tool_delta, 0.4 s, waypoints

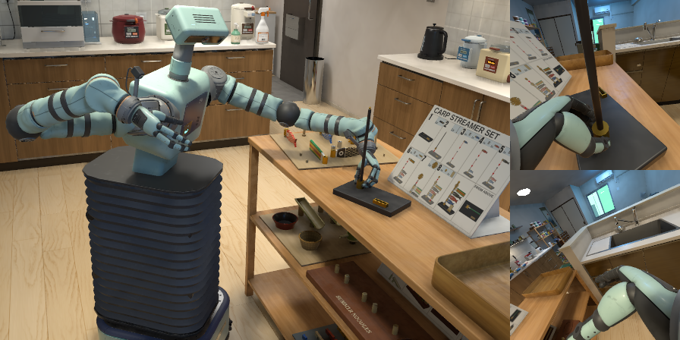R -150 390 1127, 85 39 35, 28 21 -94, 81, tips 13 -10 103, 18 89 104, 3 90 105. L 374 695 1566, -44 80 -39, -67 0 75, 19, tips 14 -22 105, 20 -54 106, 5 -54 104. Base. Camera 732, 1 39 92, 100 -3 0

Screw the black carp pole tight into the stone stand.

R500499500 L499502498519499475505t500503500i500497500m500496500 B500500500
